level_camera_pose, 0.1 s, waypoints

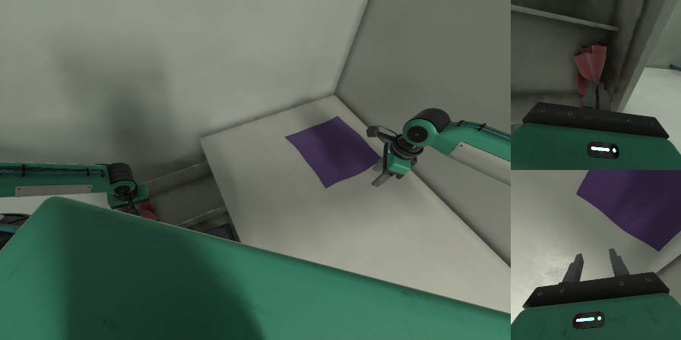R 383 565 342, -6 100 -3, 36 5 93, 50. L -438 722 297, -24 97 -4, -89 -23 -39, 4. Base. Head 14 57. Camera 1481, 0 84 54, 100 0 0
R596641335494600497536505593050 L390681324476597496411477461004 B500500500 E500500

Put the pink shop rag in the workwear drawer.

R596641335494600498536504593050 L394682326472596495412472462000 B500500499 E497499
